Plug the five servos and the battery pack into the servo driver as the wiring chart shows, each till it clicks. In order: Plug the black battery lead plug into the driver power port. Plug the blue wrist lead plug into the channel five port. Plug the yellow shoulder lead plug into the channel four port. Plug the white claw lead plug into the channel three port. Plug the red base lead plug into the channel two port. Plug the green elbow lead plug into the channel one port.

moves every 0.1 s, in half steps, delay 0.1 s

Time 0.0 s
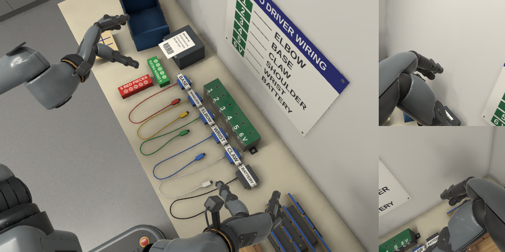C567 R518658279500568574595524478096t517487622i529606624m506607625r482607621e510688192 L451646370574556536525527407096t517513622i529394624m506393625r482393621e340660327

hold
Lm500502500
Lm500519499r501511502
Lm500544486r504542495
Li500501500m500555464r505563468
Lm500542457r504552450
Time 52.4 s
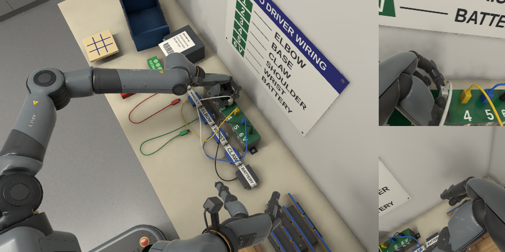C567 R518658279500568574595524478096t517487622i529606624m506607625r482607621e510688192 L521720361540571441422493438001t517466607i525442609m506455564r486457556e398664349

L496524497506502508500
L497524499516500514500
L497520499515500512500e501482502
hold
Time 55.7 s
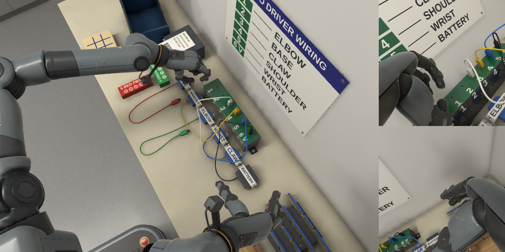C567 R518658279500568574595524478096t517487622i529606624m506607625r482607621e511688192 L490706376540592498408540505008t517471607i525437609m506456575r487460566e372646346

L441520490544538488500
L444530488544538488500
L451538487544536488500e464516487
L455548487544536488500e454556486
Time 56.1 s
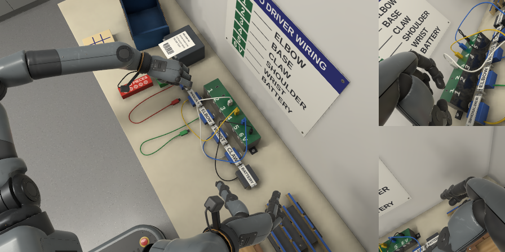C567 R518658279500568574595524478096t517487622i529606624m506607625r482607621e510688192 L480711375549586516417541537008t517471607i525437609m506456575r487460566e364645342

L459558490541536488500e450594483
L465564493541534488500e456610476
L473564496544534488500
L485558497532524492500
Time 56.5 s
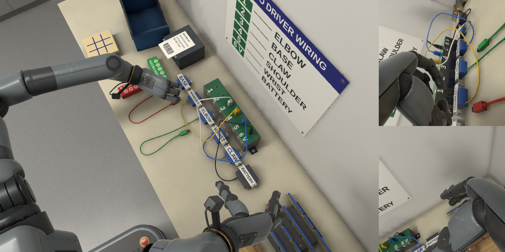C567 R518658279500568574595524478096t517487622i529606624m506607625r482607621e510688192 L473725374564571529436529571008t517471607i525437609m506456575r487460566e356666338

L492552497516514496500
L499530498506506499500
L500512500
hold
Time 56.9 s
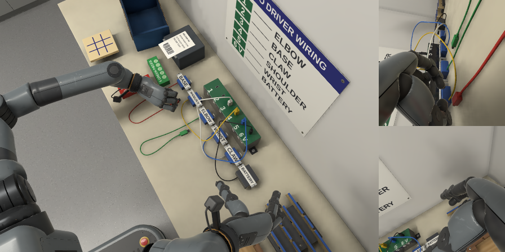C567 R518658279500568574595524478096t517487622i529606624m506607625r482607621e510688192 L472730374566569530439526575008t517471607i525437609m506456575r487460566e356673336

hold
L504514503
L508528507
L509534509
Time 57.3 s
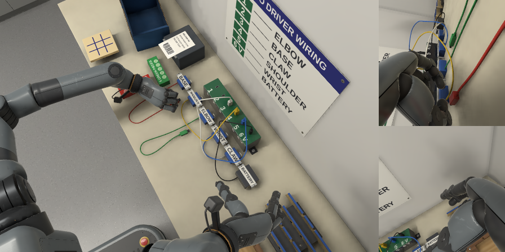C567 R518658279500568574595524478096t517487622i529606624m506607625r482607621e510688192 L474734375566569530439526574008t517471607i525437609m506456575r487460566e357675336

L507530505e512516501
L503518501500498500500
hold
hold
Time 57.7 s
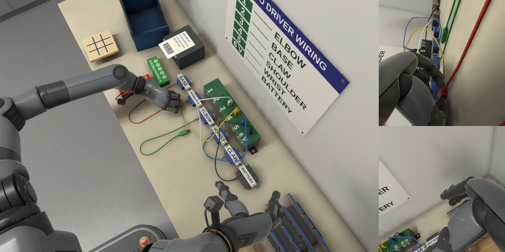C567 R518658279500568574595524478096t517487622i529606624m506607625r482607621e510688192 L474736375566569530438526574007t516470607i525438609m506456575r487460566e359677337

Lt502501501
Lt502499501i500502500
Lt502497501i500505500
Lt502496501
Li500505500
Lt501502500i500501500
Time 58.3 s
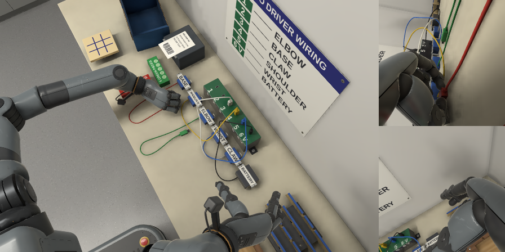C567 R518658279500568574595524478096t517487622i529606624m506607625r482607621e510688192 L475736375566569530438526574002t516467608i525441609m506456575r487460566e359677337

Lt501499499i500503499m500500499
Lt502496497i500505497m500500497r500500497
Lt502494498i500506497
Lt502494498m500500497r500500497
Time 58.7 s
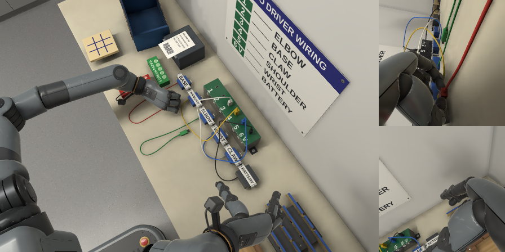C567 R518658279500568574595524478096t517487622i529606624m506607625r482607621e510688192 L475736375566569530438526574002t517467606i525442608m506456572r487460564e359677337

Lt502494498i500507497m500500497r500500497
Lm500500497r500500497
Lm500500497r500500497
Lm500500497r500500497
L498504501t502491497i499509496m500500497
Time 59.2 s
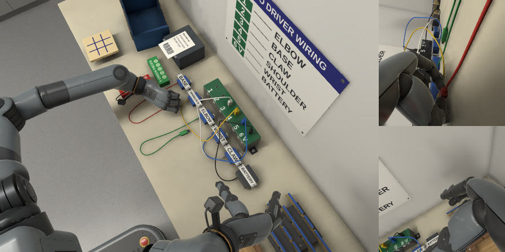C567 R518658279500568574595524478096t517487622i529606624m506607625r482607621e510688192 L475736375566569530438526574002t517467607i525442608m506456567r487460559e359677337

L498486501494496501500t503485493i499514492m500500497r500499498
L501464502487490505500t504481491i499518489
L505442502474480507500t503483492i499516490m500499498r500499499
L509436500463472510500t503482491i498518489r500499499
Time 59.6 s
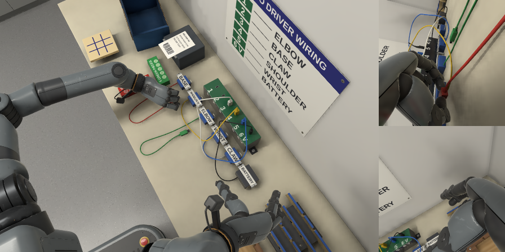C567 R518658279500568574595524478096t517487622i529606624m506607625r482607621e510688192 L475728376560576526430534562001t516466607i525442609m506455564r487459558e358671338

L513436500456470511500t504481490i499519488r500499499
L516436501456468511500m500500499r500499499
L520440503456468511500r500499499e511440512
L525442500456468511500e519448510
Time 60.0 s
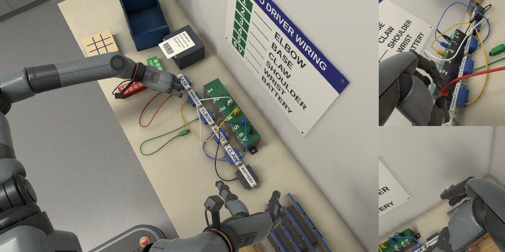C567 R518658279500568574595524478096t517487622i529606624m506607625r482607621e510688192 L478716375547587510415542532001t516466607i525442609m506455563r486457556e360656341

L532442501456468511500
L535446502456468512500
L539452502456466512500
L544458502456466512500
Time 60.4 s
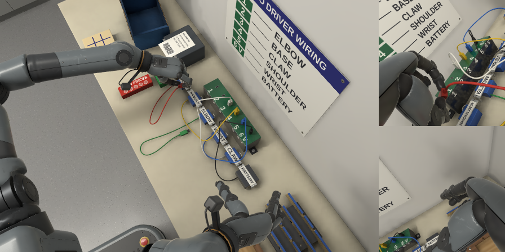C567 R518658279500568574595524478096t517487622i529606624m506607625r482607621e510688192 L486705374538592490408538497000t515466607i525443609m506455563r486457556e367646344

L548466502456466512500
L553476502455466510500
L556484500455466510500
L558494499456468512500
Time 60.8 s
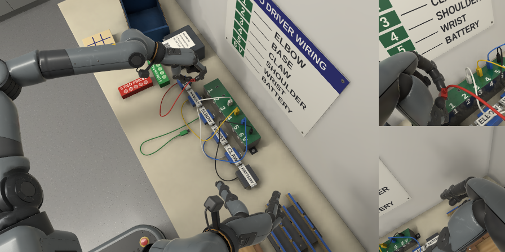C567 R518658279500568574595524478096t517487622i529606624m506607625r482607621e510688192 L497700373535588468409523466000t515465607i525443609m506455563r486457556e375649347

L558506499458468511500
L555516498458466511500e554524512
L551526498455466510500
L548536497457468509500
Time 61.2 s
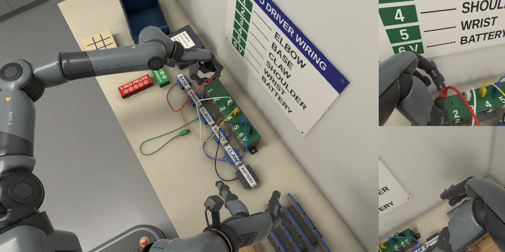C567 R518658279500568574595524478096t517487622i529606624m506607625r482607621e510688192 L510704372537577448419499442000t515465607i525443609m506455563r486457556e386655349

L540548495464472510500
L531554495471478509500
L520552494482486505500
L511542494t506486493i499514490
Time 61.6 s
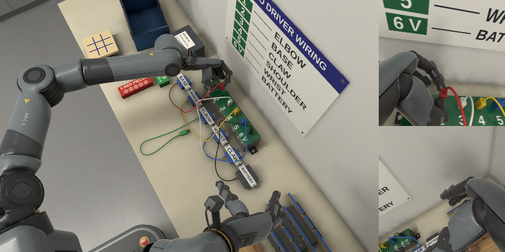C567 R518658279500568573595524478096t517487622i529606624m506607625r482607621e510688192 L516714370540569439427483433000t514465607i525443609m506455563r486457556e394662349

L503524496t505490495i499510493m500499499r500499499
Lt504493497i499508495
hold
Lt504492497m500501500
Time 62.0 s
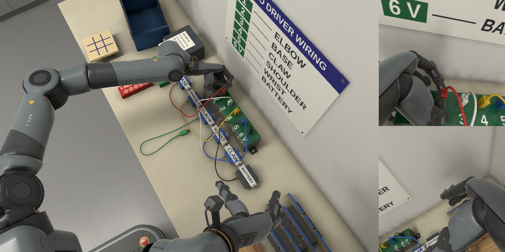C567 R518658279500568574595524478096t517487622i529606624m506607625r482607621e510688192 L516716370540569440428484433001t515466607i525443609m506454562r486456555e395664349

hold
L501502502498496501500
L502504504496490505500
L503506501496492505500
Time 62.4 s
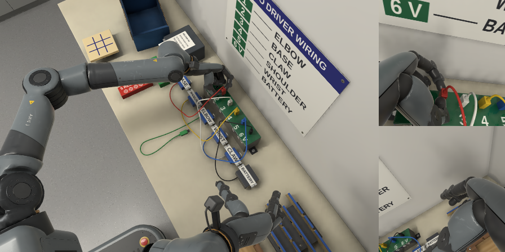C567 R518658279500568574595524478096t517487622i529606624m506607625r482607621e510688192 L516717370541569440431481430001t516466607i525443609m506455563r486456555e395664349

L502506499496496502500m500500501r500501501
L500508500
L500508500
L500508500
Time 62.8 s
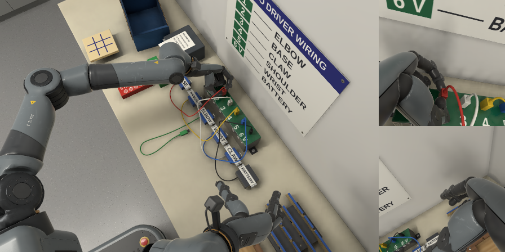C567 R518658279500568574595524478096t517487622i529606624m506607625r482607621e510688192 L517718370542568440431480430001t516466607i525443609m506455563r486457556e395664349

L499510498
L499510498t503490496i499510494
Lt503488495i499511493
Lt503486494i499513492
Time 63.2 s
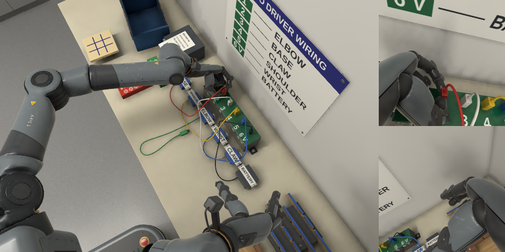C567 R518658279500568574595524478096t517487622i529606624m506607625r482607621e510688192 L517719370542568440431480430001t517466607i525443609m506455564r486457556e395665349

Lt503484492i499515490
Lt504482491i499517489
L501508497504502500500t504481490i499518487
L500506496513506500500
L499508494513508500500
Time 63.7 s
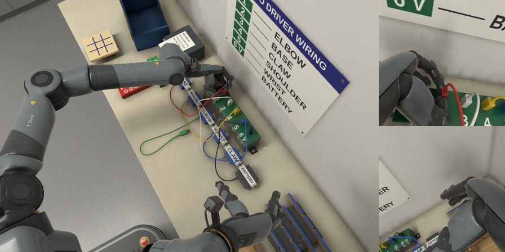C567 R518658279500568574595524478096t517487622i529606624m506607625r482607621e510688192 L517719370542570441431483430001t517466607i525443609m506455564r486457556e395664349

L498512496508506498500
L498514496
L498516496499502498500
L499520498499502498500
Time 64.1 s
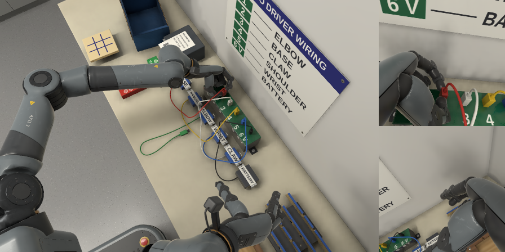C567 R518658279500568574595524478096t517487622i529606624m506607625r482607621e510688192 L517719370542572444428488432001t517466607i525442609m506455564r486457556e395665349

L498522496500504500500
L498524496
L498526496500502500500
L496526497
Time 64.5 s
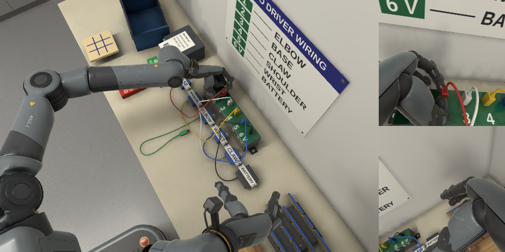C567 R518658279500568574595524478096t517487622i529606624m506607625r482607621e510688192 L517719370542572444427490433002t517467607i525442609m506455564r486457556e394666349

L498528496
L498528496505500506500e503496501
L498526496514500513500e504486503
L499524498513500511500e503492501
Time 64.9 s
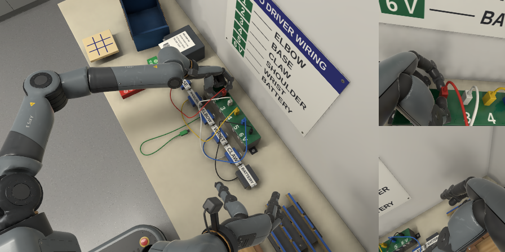C567 R518658278500568574595524478096t517487622i529606624m506607625r482607621e510688192 L517720370540576448427492432002t517467607i525442609m506455564r486457556e395664349

L497522499506500508500e500498500
L497520499502500504500
hold
hold
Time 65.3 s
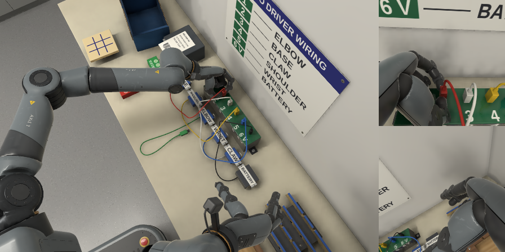C567 R518658278500568574595524478096t517487622i529606624m506607625r482607621e510688192 L517721370539578451427494432002t517467607i525442609m506455564r486457556e395663349

L497518499500502500500
L496512497502506499500
L496512497502506499500
L497514499
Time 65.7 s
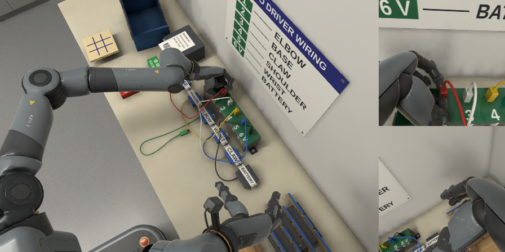C567 R518658279500568574595524478096t517487622i529606624m506607625r482607621e510688192 L516721370538578451425495434002t517467607i525442609m506455564r486457556e394663349

L497516499
L497518499
L497520499
L497522499
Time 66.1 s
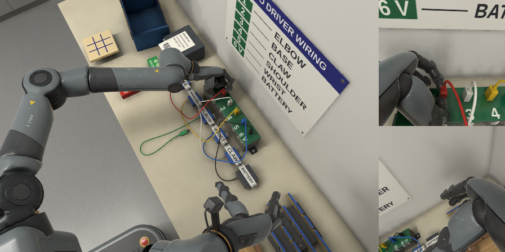C567 R518658279500568574595524478096t517487622i529606624m506607625r482607621e510688192 L516721370539578451425496434002t517467607i525442609m506455564r486457556e395664349

L497520499505500504500
L497518499509500509500
L497518499509500509500
hold
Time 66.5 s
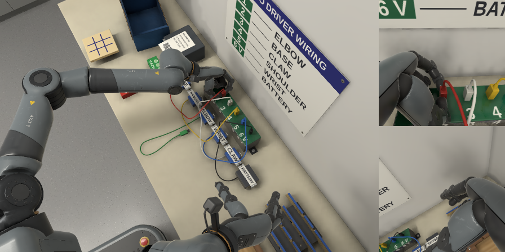C567 R518658278500568574595524478096t517487622i529606624m506607625r482607621e510688192 L516721370537581454425497434002t517467607i525442608m506455564r486457556e395663349

hold
hold
L497514499
L497508499
L497502499
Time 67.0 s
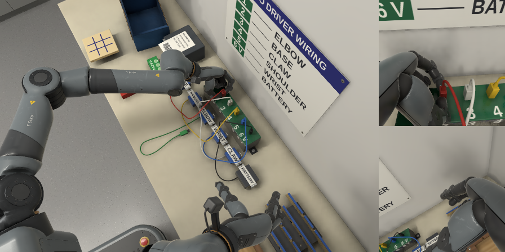C567 R518658279500568574595524478096t517487622i529606624m506607625r482607621e510688192 L516721370536582455425497434002t517467607i525442609m506455564r486457556e395663349

L497500499
hold
L497500499
hold
hold
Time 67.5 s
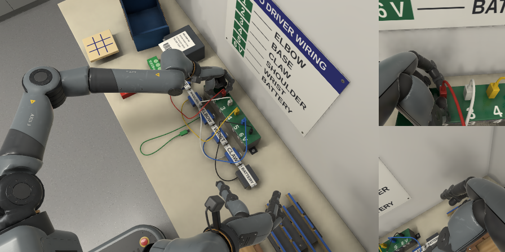C567 R518658279500568574595524478096t517487622i529606624m506607625r482607621e511688192 L516721370536582455425496434002t517466607i525442609m506455564r486457556e395663350

hold
L497504499t502487494i499513493
L497506499t501497499i500503499
Lt500501500i500499500
Lt500502500i500498500
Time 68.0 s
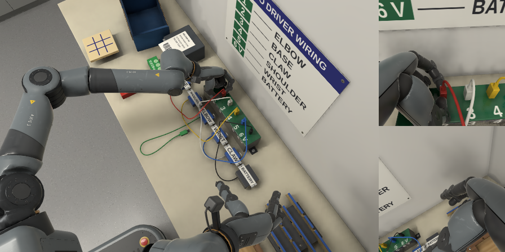C567 R518658279500568574595524478096t517487622i529606624m506607625r482607621e510688192 L516721370536582455425497434003t517467607i525441609m506455564r486457556e394663349

Lt500503500i500498500
L498502501t500503500i500498500
L492488506i500498500
L484472513502502499500t500501500
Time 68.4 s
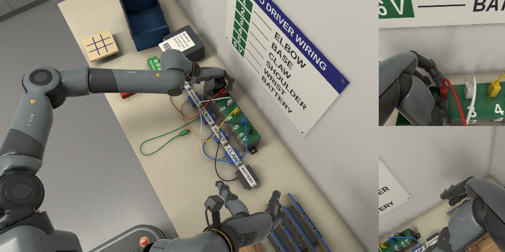C567 R518658279500568574595524478096t517487622i529606624m506607625r482607621e510688192 L515720371535582455425497434007t517470607i525438609m506455564r486457556e394662350

L473454514513512495500
L462446509528524492500i500499500m500501503r500501502
L453448497537532490500m500501507r500502506
L451452487541536488500m500502507r500503507
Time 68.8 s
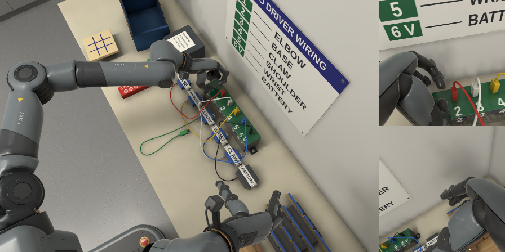C567 R518658279500568574595524478096t517487622i529606624m506607625r482607621e510688192 L506710373534588468415515450007t517470607i525437609m506456568r487459560e385655349

L449460477541538488500m500500506r500501506
L448466469541540488500m500500505r500500505
L447474460541540488500
L449480454541538488500
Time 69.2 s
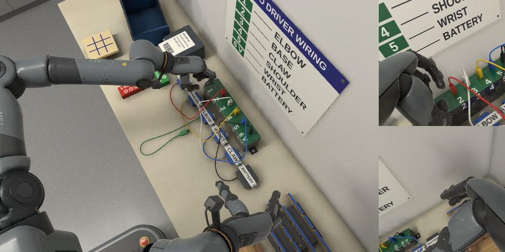C567 R518658279500568574595524478096t517487622i529606624m506607625r482607621e510688192 L496704368537592485408534479007t517470607i525437609m506457574r487460566e373643346

L455492453537536490500
L463500454534534491500
L472504458526528493500
L482504471516518496500
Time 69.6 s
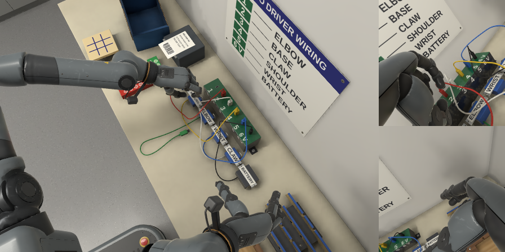C567 R518658279500568574595524478096t517487622i529606624m506607625r482607621e510688192 L487703359543590500410542510007t517470607i525437609m506457574r487460566e367633341

L491504482510512497500
L494504488508510498500
L494504488505508497500
L493506486505508497500
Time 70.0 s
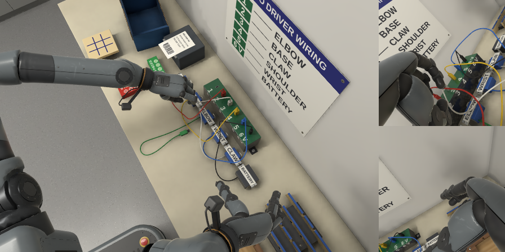C567 R518658279500568574595524478096t517487622i529606624m506607625r482607621e510688192 L485704356545589503412544520007t517470607i525437609m506457574r487460566e367631340

L494506485508510498500
L496506484508510498500e500500500
L496508484508508498500e500500500
Re499498498 L493506486507508496500e485518497
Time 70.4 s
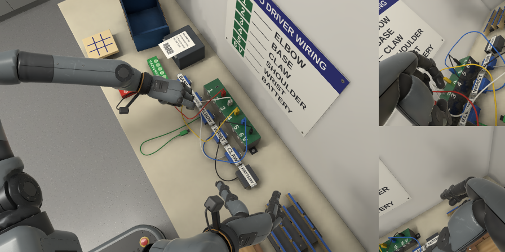C567 R518658279500568574595524478096t517487622i529606624m506607625r482607621e510688192 L484706353546588506414543528007t517470607i525437609m506457574r487460566e367630340

Re499500498 L484514479515516494500e469540496
Re500500500 L473530466528526490500e443574494
L467546459538534482500e420614490
L463560459545540479500e403652483
